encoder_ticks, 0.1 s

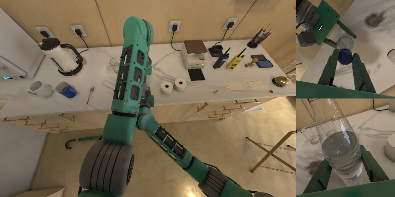R joints -25 -14 28 87 106 63 43, 590 -138 93, 89 -33 -31, -34 -94 0, 58. L joints -32 66 9 34 126 140 74, 576 -130 206, 0 0 -100, 100 9 0, 30. Torso joints 363. Base. Camera 258 -25 655, 41 -18 -90, -40 -92 0
1759,1894,2361,3042,3250,2763,2539,58,1679,2795,2150,2438,3484,3639,2886,30,363,0,0,2048

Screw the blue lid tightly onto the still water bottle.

1759,1893,2361,3044,3251,2762,2541,53,1680,2787,2181,2400,3504,3611,2582,0,363,0,0,2048
